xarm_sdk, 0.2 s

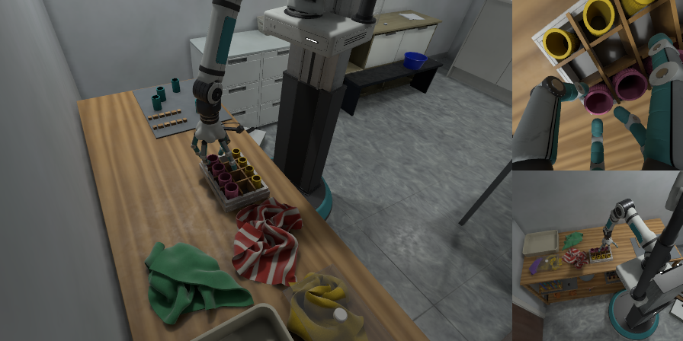R 578 77 83, 1 0 -100, 99 -17 0, 50, tips 0 -33 146, 97 -31 141, 20 26 146, -20 26 146, -97 -32 140. Base. Camera 1054 738 769, -54 -50 -68, -71 70 5
arm.set_servo_cartesian([577.6, 76.6, 82.9, 179.7, -0.3, 80.3])
arm.set_gripper_position(266)
arm.move_thumb(0.0, -32.9, 146.5)
arm.move_index(97.3, -31.3, 140.9)
arm.move_middle(19.5, 26.4, 146.1)
arm.move_ring(-19.6, 26.0, 146.3)
arm.move_little(-97.5, -32.0, 140.5)
base.move(0.0, 0.0, 0.0)

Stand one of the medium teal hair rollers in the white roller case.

arm.set_servo_cartesian([569.3, 62.0, 103.1, 179.7, -0.3, 80.5])
arm.set_gripper_position(273)
arm.move_thumb(0.0, -33.2, 146.4)
arm.move_index(108.9, -35.2, 132.5)
arm.move_middle(20.1, 26.9, 146.1)
arm.move_ring(-19.9, 26.4, 146.3)
arm.move_little(-110.4, -36.0, 131.5)
base.move(-0.1, 0.1, 0.0)
